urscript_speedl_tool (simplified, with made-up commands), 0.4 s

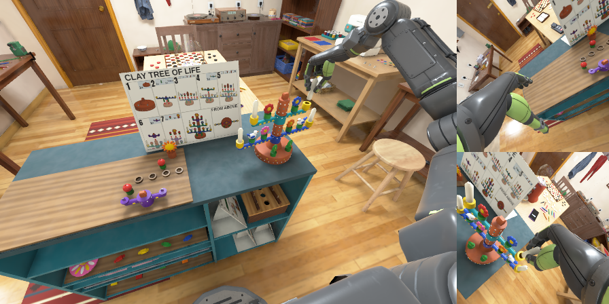R 281 273 573, 0 100 1, -63 -1 77, 7, tips 15 35 124, 23 56 125, 6 58 125, -10 43 56, -22 42 51. L -486 267 138, -1 100 1, 30 1 -95, 96, tips 15 12 123, 21 -106 124, 4 -106 125, -13 -107 122, -28 -104 102. Base. Camera 533, 0 71 71, 100 0 0

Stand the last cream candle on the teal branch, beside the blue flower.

right: speedl(in_tool([-0.001, 0.000, 0.010, 0.00, 0.00, 0.00]), a=5)
right: rq_move(255)
right: set_thumb([0.000, 0.000, 0.000])
right: set_index([0.000, 0.000, 0.000])
right: set_middle([0.000, 0.000, 0.000])
right: set_ring([0.000, 0.000, 0.000])
right: set_little([0.000, 0.000, 0.000])
left: speedl(in_tool([0.000, 0.000, 0.000, 0.00, 0.00, 0.00]), a=5)
left: rq_move(0)
left: set_thumb([0.000, 0.000, 0.000])
left: set_index([0.000, 0.000, 0.000])
left: set_middle([0.000, 0.000, 0.000])
left: set_ring([0.000, 0.000, 0.000])
left: set_little([0.000, 0.000, 0.000])
set_base([0.000, 0.000, 0.000])
